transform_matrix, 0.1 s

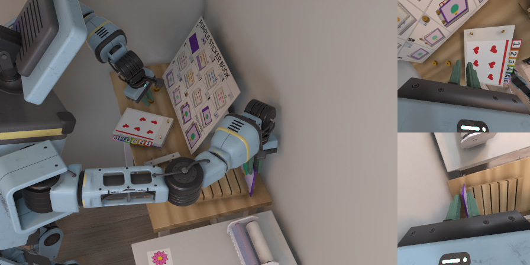R 642 -357 959, -5 -13 -99, -95 33 0, 17. L 532 96 929, 33 6 -94, -86 -38 -33, 13. Base. Camera -68 -1040 2154, 40 55 -73, 83 -55 4
right matrix: -0.323 -0.945 -0.046 0.642 -0.936 0.326 -0.131 -0.357 0.139 0.001 -0.990 0.959; gripper: 0.017
left matrix: 0.377 -0.865 0.332 0.532 -0.923 -0.380 0.059 0.096 0.075 -0.329 -0.941 0.929; gripper: 0.013
base: 0.000 0.000 0.000

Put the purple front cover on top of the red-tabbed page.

right matrix: -0.323 -0.945 -0.045 0.642 -0.936 0.326 -0.132 -0.357 0.140 0.000 -0.990 0.959; gripper: 0.000
left matrix: 0.378 -0.865 0.332 0.532 -0.923 -0.380 0.059 0.096 0.075 -0.329 -0.941 0.929
